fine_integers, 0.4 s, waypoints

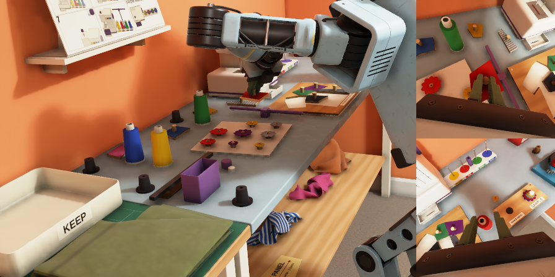R 559 -327 178, 65 0 -76, 0 -100 0, 36. L 478 217 115, 60 -9 -80, -16 -99 -1, 14. Base. Camera -744 1214 551, 78 -52 -35, -58 -81 -10
55903,-32668,17806,-29474,78,-10797,3642,47753,21726,11545,29232,-2389,9885,1407,0,0,0

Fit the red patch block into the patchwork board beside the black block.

55910,-32679,17786,-29472,78,-10791,3642,46392,12040,11879,26424,-9064,8922,40,2,-15,0
